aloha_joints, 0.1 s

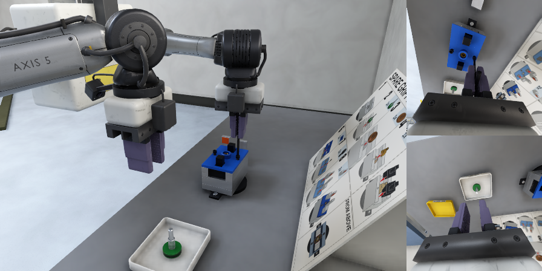R joints 92 68 -82 112 94 -99 44, 462 -367 184, 0 0 -100, -1 100 0, 22. L joints 86 -4 -80 71 83 -99 -10, 533 -120 146, 0 0 -100, 99 11 0, 5. Torso joints 287. Base. Camera 701 -684 390, -38 83 -40, 91 40 -2
[1.503, -0.063, -1.395, 1.236, 1.444, -1.720, -0.175, 0.05, 1.600, 1.179, -1.426, 1.948, 1.643, -1.731, 0.764, 0.24, 0.287, 0.000, 0.000, 0.000]

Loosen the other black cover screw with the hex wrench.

[1.500, -0.064, -1.382, 1.234, 1.437, -1.732, 0.327, 0.00, 1.606, 1.177, -1.423, 1.946, 1.648, -1.738, 0.765, 0.24, 0.284, 0.000, 0.000, 0.000]
